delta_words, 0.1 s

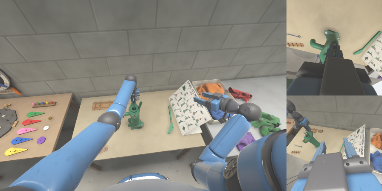R 322 515 408, -45 50 74, 85 0 52, 60. L -77 729 541, 0 100 0, 97 0 25, 9. Base. Camera 1024, 0 78 63, 100 0 0

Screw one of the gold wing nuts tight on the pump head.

R right 0 close 1 L left 1 near 1 cw 26 close 3 B500500500
